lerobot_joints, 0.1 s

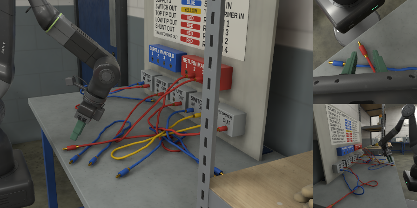R joints 14 25 106 9 75 -166, 315 -96 56, -39 25 -89, 53 85 0, 34. Torso joints 366. Base. Camera 60 -1128 498, 44 84 -31, 89 -46 1
{"j1.pos": 13.9, "j2.pos": 24.9, "j3.pos": 106.4, "j4.pos": 8.7, "j5.pos": 75.0, "j6.pos": -165.8, "grip.pos": 31, "t1.pos": 365.5, "forward.pos": 0.0, "left.pos": 0.0, "turn_left.pos": 0.0}

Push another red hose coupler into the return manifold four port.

{"j1.pos": 13.8, "j2.pos": 25.5, "j3.pos": 107.3, "j4.pos": 8.4, "j5.pos": 73.3, "j6.pos": -165.9, "grip.pos": 31, "t1.pos": 365.6, "forward.pos": 0.0, "left.pos": 0.0, "turn_left.pos": 0.0}
